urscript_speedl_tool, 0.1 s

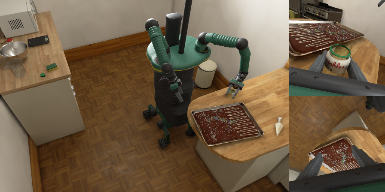R 266 1164 1071, 46 87 -17, 12 13 98, 81. L 717 1340 1246, -57 29 -77, -80 0 60, 51. Base. Camera 1383, 0 73 68, 100 0 0

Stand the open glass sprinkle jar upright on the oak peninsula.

speedl(in_tool([0.000, 0.000, 0.000, 0.00, 0.00, 0.00]), a=5) # right
rq_move(68) # right
speedl(in_tool([0.003, 0.002, -0.002, -0.02, 0.02, -0.02]), a=5) # left
rq_move(58) # left
set_base([0.000, 0.000, 0.00])
